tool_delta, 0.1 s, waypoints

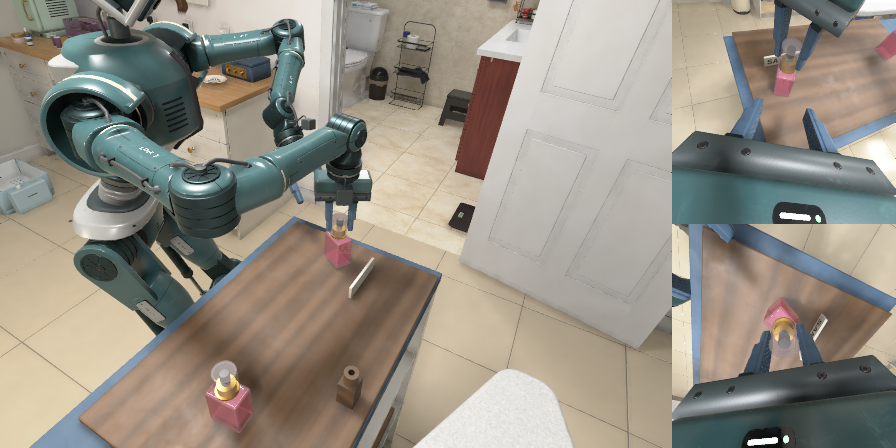R 35 519 692, 0 100 0, 100 0 9, 34. L -28 507 787, 42 63 -65, -85 2 -53, 57. Base. Camera 637, 3 60 80, 100 -5 0

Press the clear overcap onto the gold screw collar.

R500500503500500500466 L499500501501500500500 B500500500
